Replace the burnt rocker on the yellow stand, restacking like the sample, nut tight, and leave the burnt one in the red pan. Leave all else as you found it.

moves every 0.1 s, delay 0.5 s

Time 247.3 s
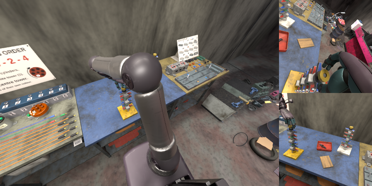C548 R475618370500600500592500540042t515518624i524575626m507575625r490540566l479539559e507533297 E481548

R502499498501446501500
R502499499501453501500
R502498500501459501500
R502498501501463501500
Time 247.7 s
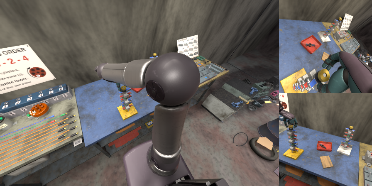C548 R475618370501600499535501594042t515518624i524575626m507575625r490540566l479539559e520528283 E481548

R502499501501465501500
R502499501501465501500
R502499501501464500500e508501512
R501499500501463500500
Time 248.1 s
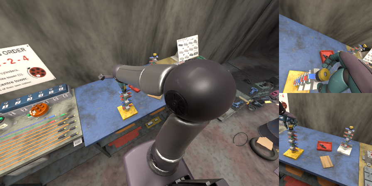C548 R475618369501600499480501598042t515518624i524575626m507575625r490540566l479539559e526527277 E481548

R501499500500459501500
R501498500500451501500e516505534
R500498500500444501500
R500498500500437501500
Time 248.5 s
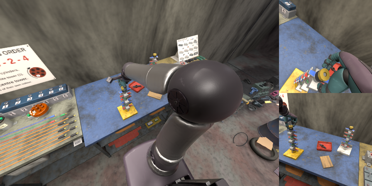C548 R475618370501600500445501583042t515518624i524575626m507575625r490540566l479539559e527527277 E481548

R501499500500431501500
R502499500500428501500
R502500500500427501500
R502500499500427501500
